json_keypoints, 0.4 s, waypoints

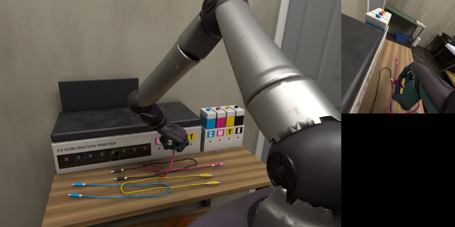R 565 -90 880, 16 -9 -98, -47 -88 0, 1, tips 18 35 106, 19 56 107, 6 45 63, -10 43 56, -22 42 51. Base. Camera -62 277 1296, 82 -45 -35, -48 -88 2
{"arm": {"points": [545.5, -79.7, 998.3, 570.1, -81.1, 880.4, 560.4, -99.4, 880.4], "thumb": [18.1, 34.6, 105.7], "index": [18.6, 55.9, 107.4], "middle": [6.4, 44.7, 62.5], "ring": [-9.7, 42.9, 55.7], "little": [-21.8, 41.7, 50.8]}, "base": [0.0, 0.0, 0.000]}

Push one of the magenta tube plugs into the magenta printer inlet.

{"arm": {"points": [567.3, -57.4, 978.5, 590.5, -52.0, 860.4, 586.3, -71.6, 860.4], "thumb": [19.4, 41.2, 102.2], "index": [20.6, 48.5, 103.4], "middle": [6.4, 44.6, 63.0], "ring": [-10.3, 42.6, 55.7], "little": [-21.5, 41.7, 50.8]}, "base": [-0.1, -0.1, 0.000]}
